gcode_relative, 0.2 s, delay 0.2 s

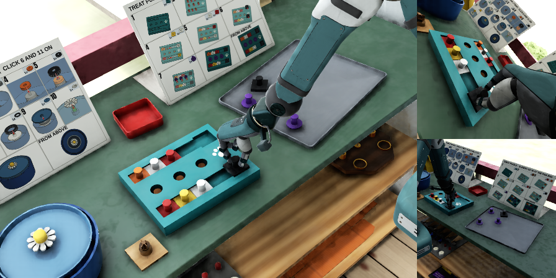R 517 276 878, 0 2 -100, 88 47 1, 6, tips 16 30 125, 16 59 126, 6 44 68. Camera -222 764 1785, 63 -36 -68, -57 -82 -9

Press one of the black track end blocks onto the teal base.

G91 G1 X0.0 Y-0.3 Z-4.1 A0.0 B0.0 C0.0 S0.0
